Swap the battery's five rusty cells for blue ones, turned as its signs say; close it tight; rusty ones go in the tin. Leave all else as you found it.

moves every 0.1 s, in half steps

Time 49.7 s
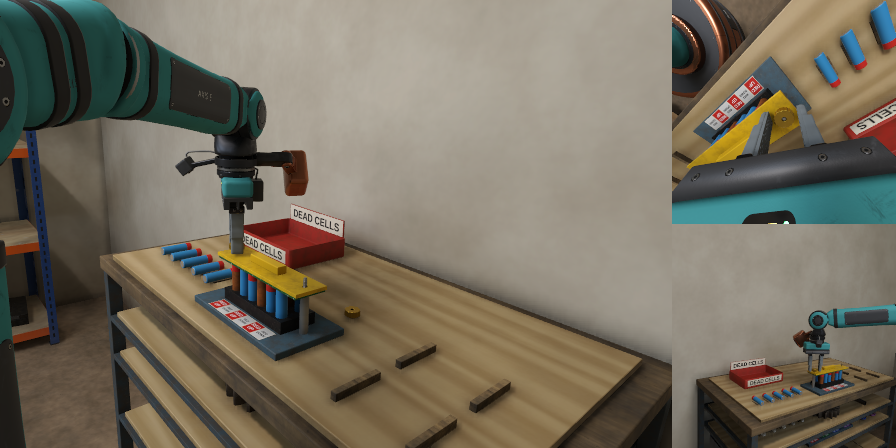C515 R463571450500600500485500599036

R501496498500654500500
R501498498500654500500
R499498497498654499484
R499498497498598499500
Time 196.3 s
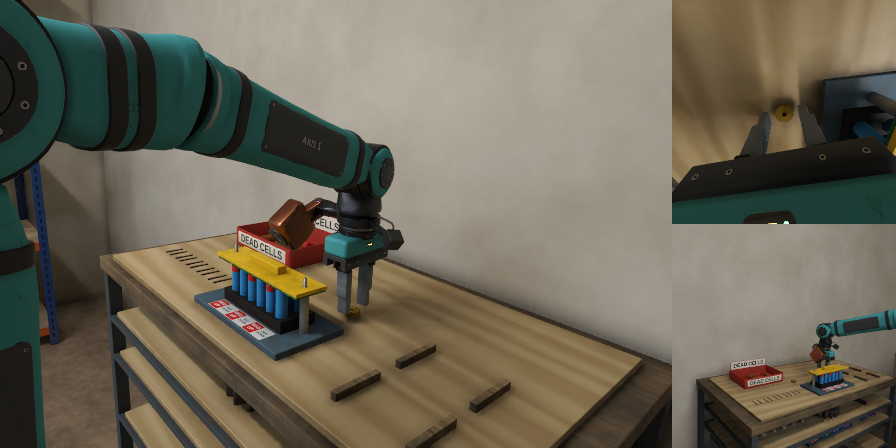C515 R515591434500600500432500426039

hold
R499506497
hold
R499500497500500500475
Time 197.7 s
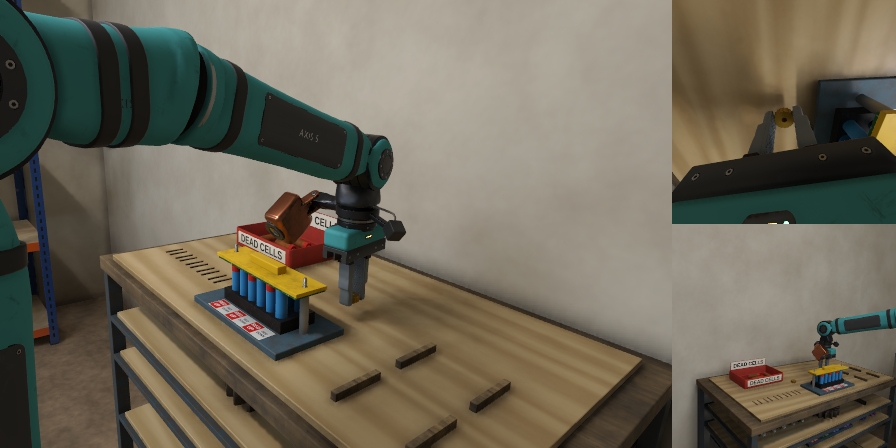C515 R514584433500600500440500420025

R456354453500402500500
R449378447500390500500
R448410446500384500500
R448446444500382500500
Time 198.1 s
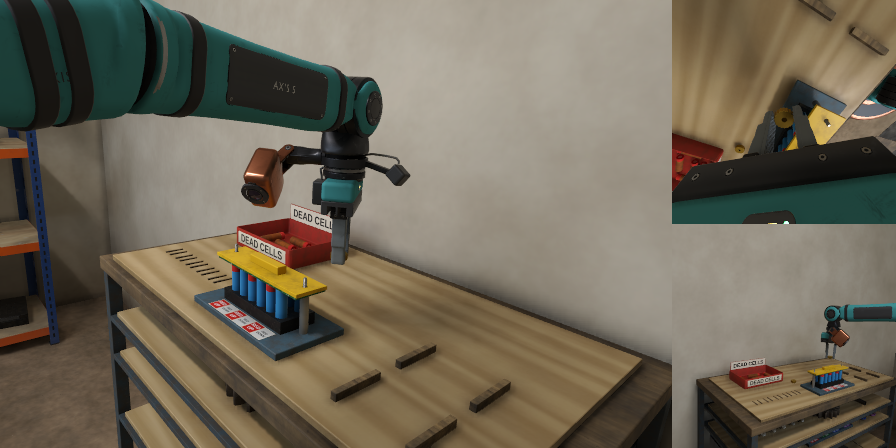C515 R507565426500600500490500401025

R448472444500380500500
R448488444498382499500
R451496447498388499500
R459496456498406499500
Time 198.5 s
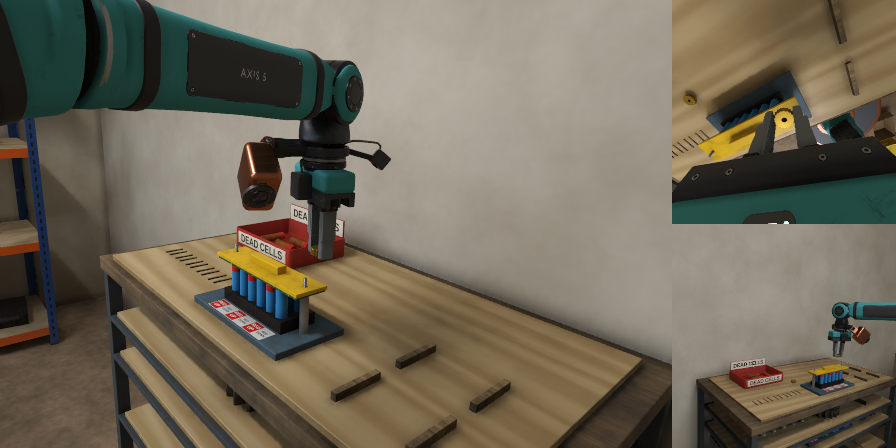C515 R499562418500600500550500413025

R469498465500428500500
R480498477500454500500
hold
hold
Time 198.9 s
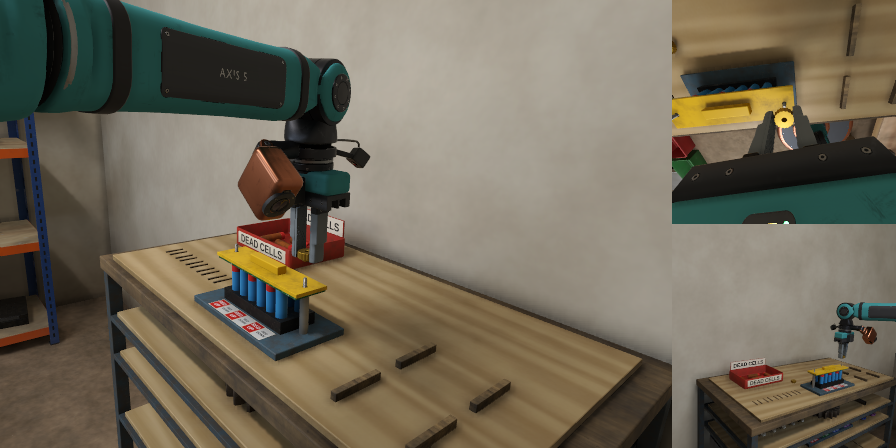C515 R496562414500600500575500433025

hold
hold
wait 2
R499502497
R498506499
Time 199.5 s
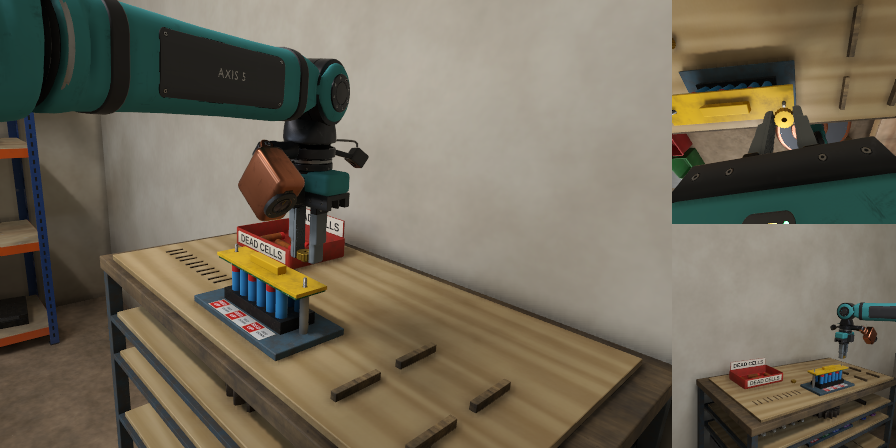C515 R495562413500600500575500434025

R498510499
R498512499
R499514497
R501514498
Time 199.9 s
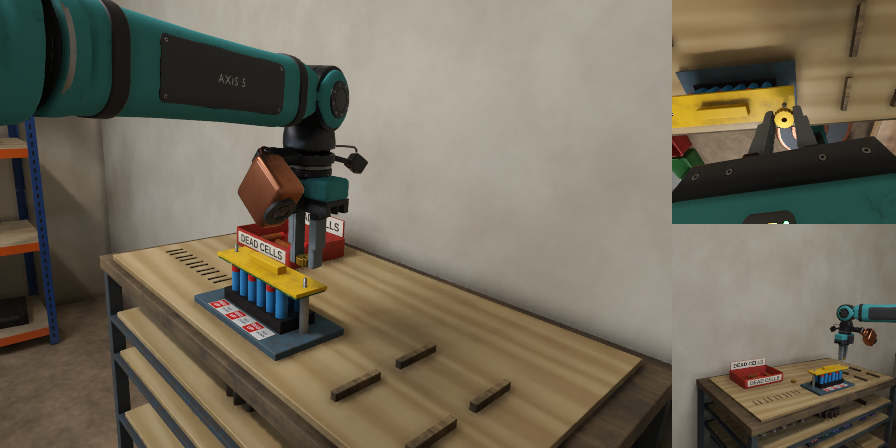C515 R495564413500600500575500434025

R501514498
R500512500
R498512499
R499512497
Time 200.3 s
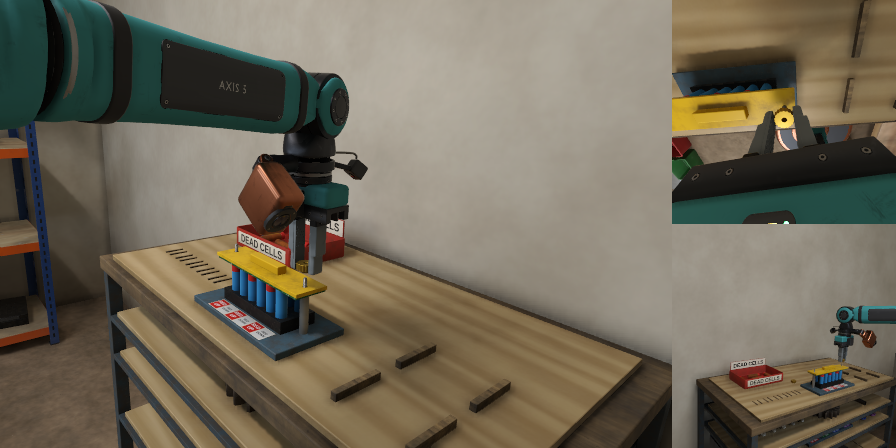C515 R495566414500600500575500434025

R499514497
R499514497
R499514497
R499512497
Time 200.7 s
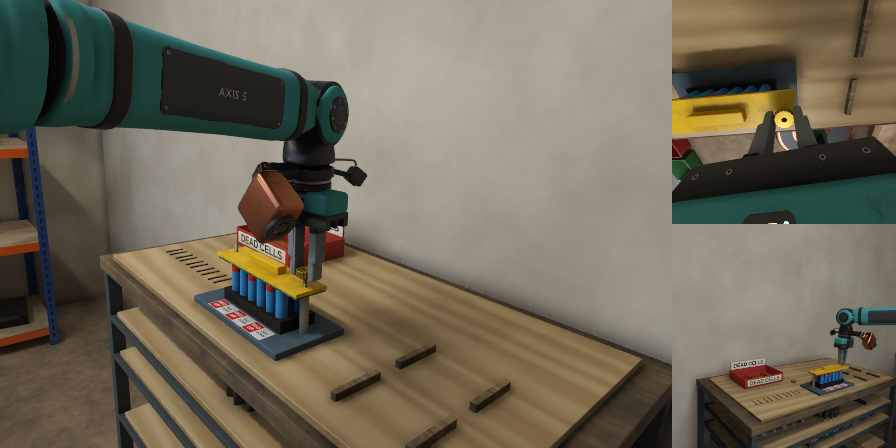C515 R495569413500600500575500434025

R501512498
R500512500
hold
hold
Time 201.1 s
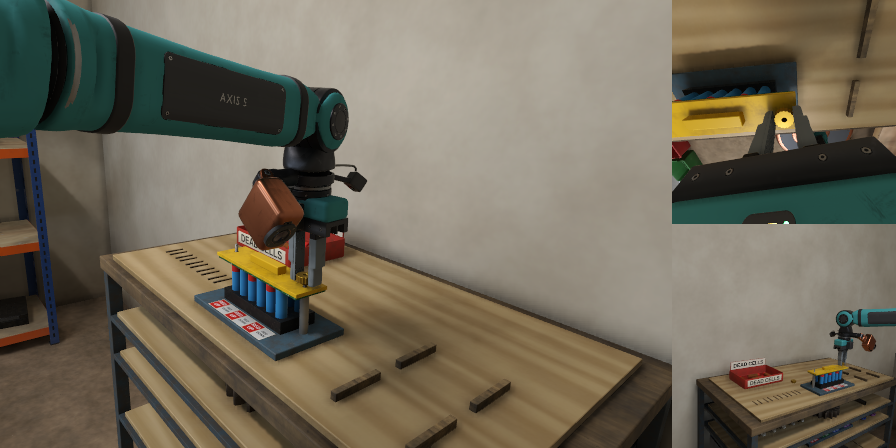C515 R495571414500600500575500434025

R499500497
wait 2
R499500497500544500500
R499500497500590500500
R499500497500628500500
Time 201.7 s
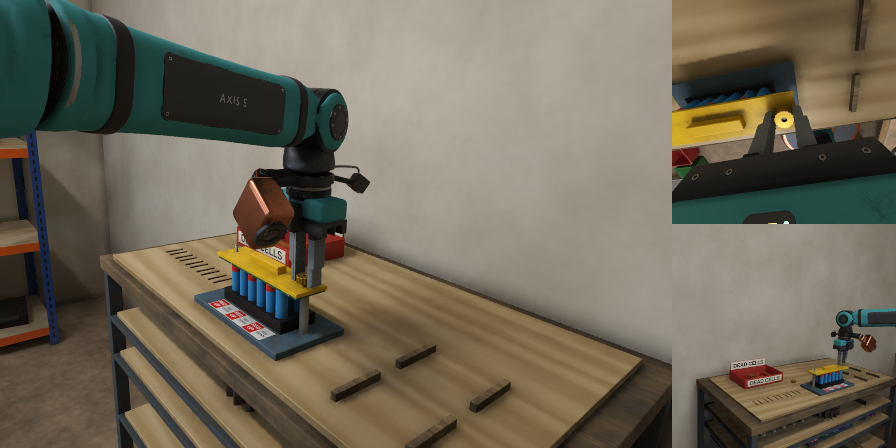C515 R495571413500600500564500423025

R499500497500644500500
R499500497500648500500
R499500497500650500500
R499500497502652501500
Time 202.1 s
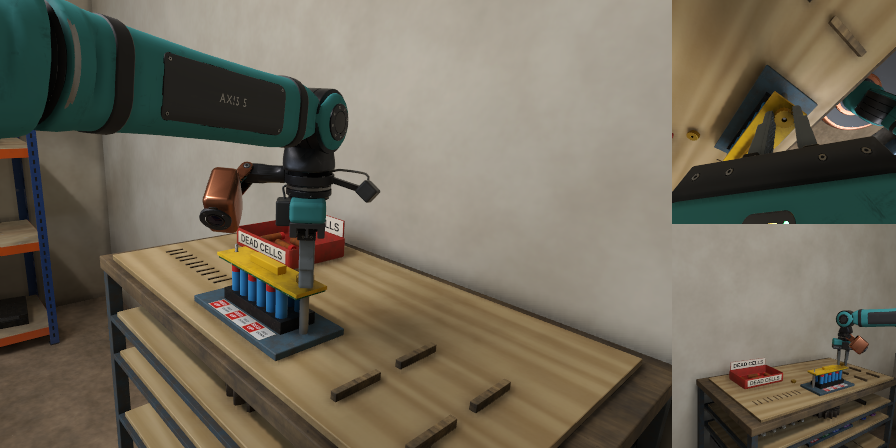C515 R496571413500600500493500400025

R497500497502652501500
R497500497502652501500
R497500497502652501500
R497500497502652501500
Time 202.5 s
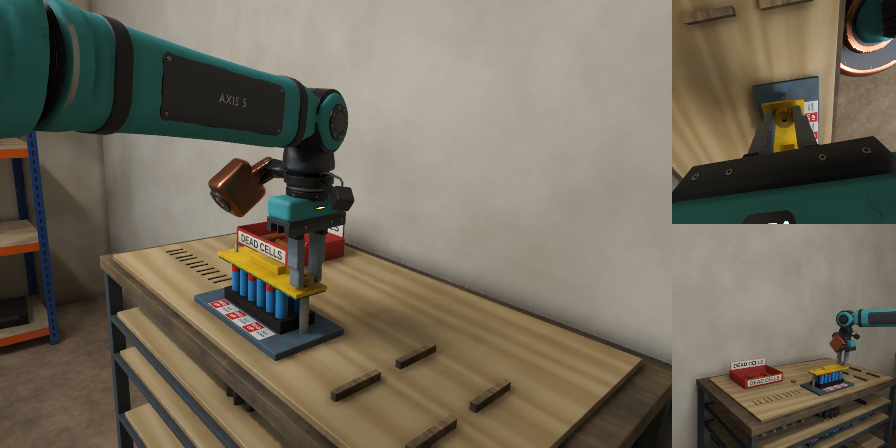C515 R495571413500600500423500436025

R497500497502652501500
R496500499500652500500
R496500499500654500500
R496500499500654500500
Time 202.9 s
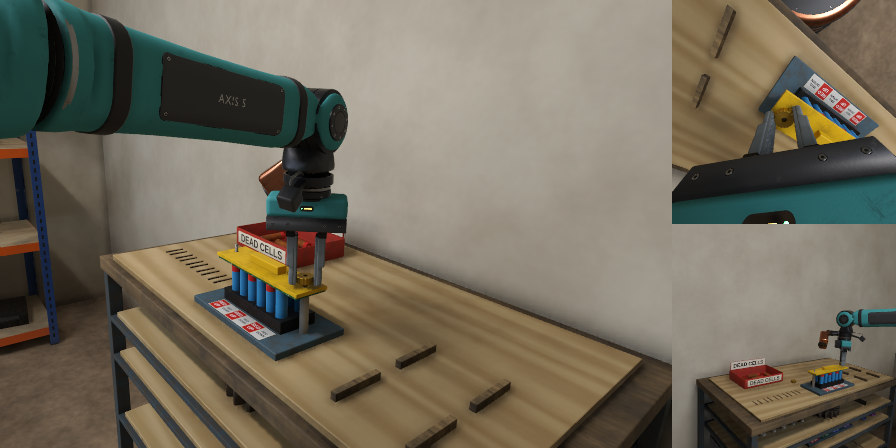C515 R495571413500600500401500511025

R498500499500652500500
R498500499500652500500
R498500499500652500500
R498500499501652498500
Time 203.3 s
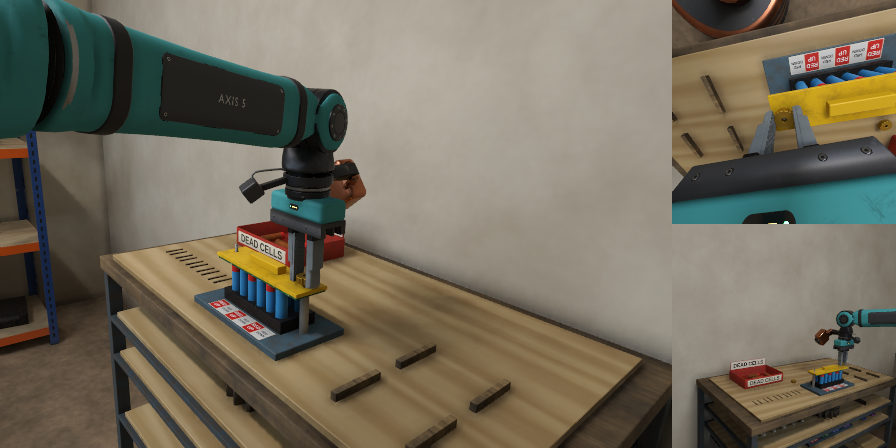C515 R495571413500600500439500579025

R498500499501652498500
R498500499500652500500
R498500499500652500500
R500500500500652500500
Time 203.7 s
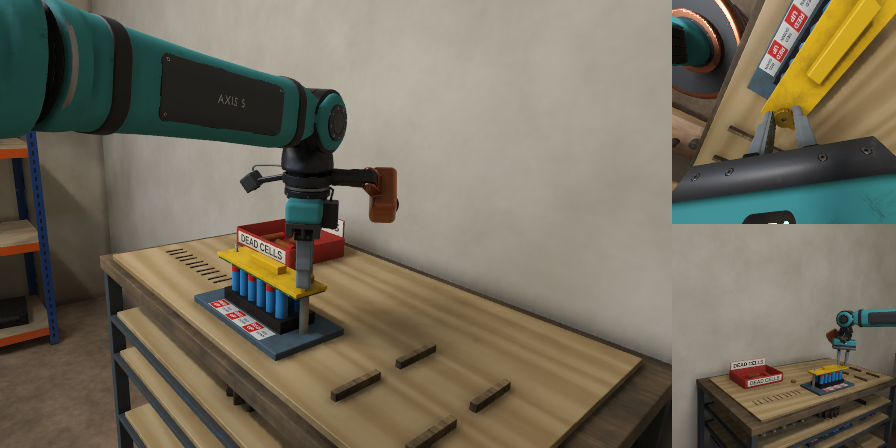C515 R495571413500600500514500599025

R500500500500652500500
R500500500500654500500
R500500500500654500500
R501500498500652500500
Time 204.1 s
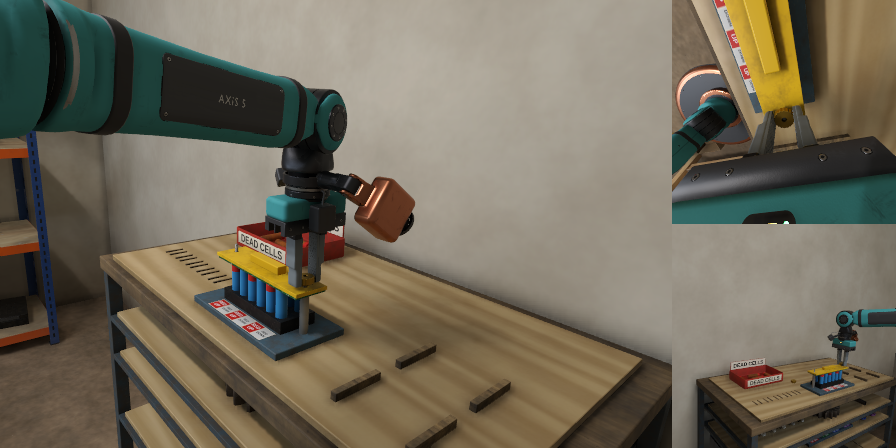C515 R495571414500600500581500558025

R501500498500652500500
R501500498500652500500
R501500498500624500500
R499498497500582500500
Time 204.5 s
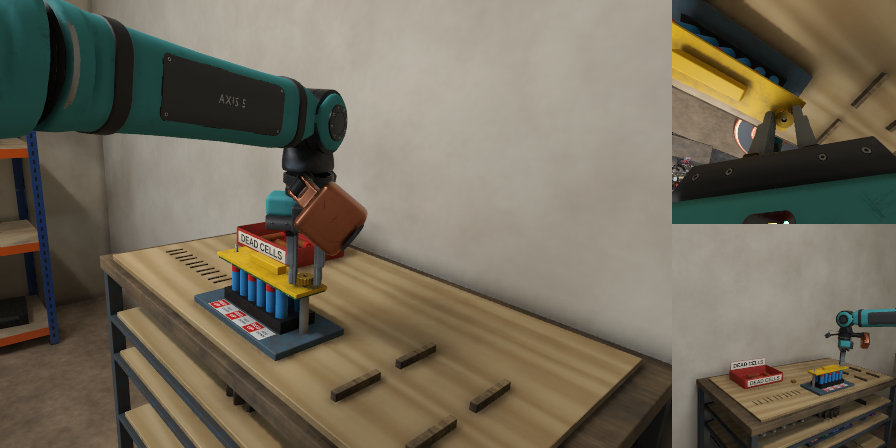C515 R495571414500600500599500484025

hold
hold
hold
hold
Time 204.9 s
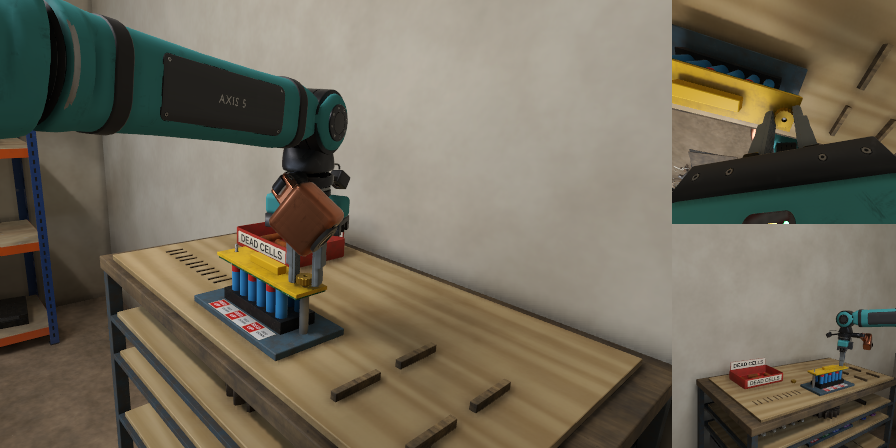C515 R495571414500600500594500467025

R499498497500492500510
R499500497500454500500
R497500495500410500500
R499498496500374500500
